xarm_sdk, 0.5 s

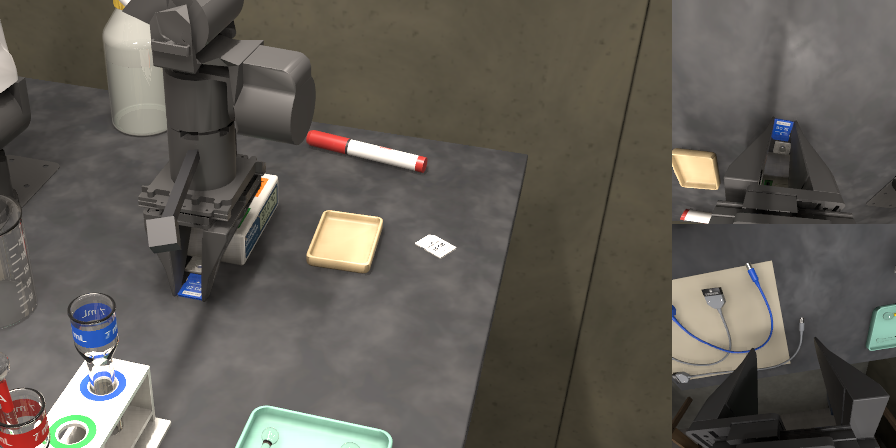R 399 -297 127, -1 5 -100, -4 100 5, 75. L 307 233 12, 0 -2 -100, -100 -1 0, 25. Camera 604 -421 579, -20 79 -57, 97 26 2
right.set_servo_cartesian([398.8, -297.1, 127.1, 177.1, -0.7, -177.7])
right.set_gripper_position(850)
left.set_servo_cartesian([307.2, 233.0, 12.0, -180.0, -1.2, -89.2])
left.set_gripper_position(280)

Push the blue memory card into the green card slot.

right.set_servo_cartesian([398.9, -297.0, 127.1, 177.1, -0.7, -177.7])
left.set_servo_cartesian([306.2, 233.3, 17.3, -180.8, -2.6, -89.4])
left.set_gripper_position(255)
